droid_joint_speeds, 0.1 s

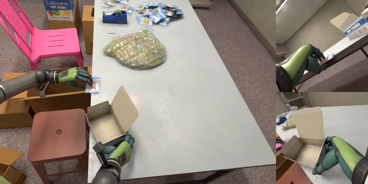R joints -27 12 -19 116 -12 -33 82, 384 -95 44, 38 64 -67, 83 -55 -6, 96, tips 16 -14 122, 21 110 121, 4 110 123, -12 106 122, -29 104 102. L joints 25 15 -8 36 120 -70 -121, 586 167 7, 41 -68 -61, -32 52 -79, 18, tips 15 -30 124, 21 -63 125, 4 -63 125, -12 -63 122, -28 -65 109. Camera 139 -235 735, 58 18 -79, 44 -89 12

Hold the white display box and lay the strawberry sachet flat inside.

[0.00, 0.00, 0.00, 0.00, 0.00, 0.00, 0.00, 0.01, 0.000, 0.000, 0.000, 0.000, 0.000, 0.000, 0.000, 0.000, 0.000, 0.000, 0.000, 0.000, 0.000, 0.000, 0.000, 0.12, -0.01, -0.03, -0.19, -0.01, -0.15, -0.07, 0.89, 0.000, -0.015, 0.000, 0.000, 0.020, 0.000, 0.000, 0.018, 0.000, 0.000, 0.018, 0.000, 0.000, 0.018, 0.000]
